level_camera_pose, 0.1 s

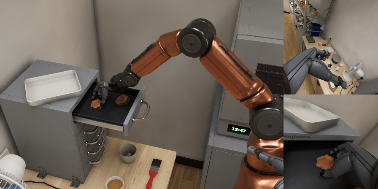R -185 802 943, -44 86 -27, -52 0 85, 41, tips 12 3 105, 12 76 105, 5 37 63, -9 34 55. L 175 447 331, -72 36 58, 52 -26 81, 81, tips 13 10 103, 18 -89 104, 3 -89 105, -11 -90 102. Camera 817, 0 63 78, 100 1 0
R454700486456586473448500585041t500500500i500500500m500500500r500500500 L544612333428536558552474581081t500500500i500500500m500500500r500500500

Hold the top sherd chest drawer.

R453701486456586473448500585041r500500499
